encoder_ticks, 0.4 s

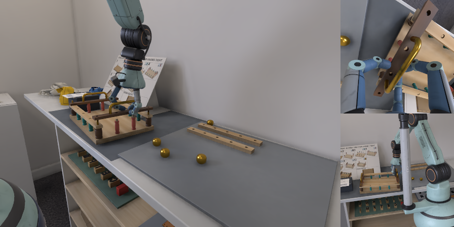R joints -22 26 109 6 42 -67, 395 194 84, -11 9 -99, 12 99 7, 22, tips 0 -23 132, 13 11 130, -14 11 131. Torso joints 280. Base. Camera 33 -362 284, 69 66 -30, 70 -71 3
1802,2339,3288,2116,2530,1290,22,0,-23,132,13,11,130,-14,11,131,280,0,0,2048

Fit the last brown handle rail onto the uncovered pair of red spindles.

1803,2346,3289,2119,2523,1286,7,0,-18,130,13,8,129,-14,7,130,280,0,0,2048
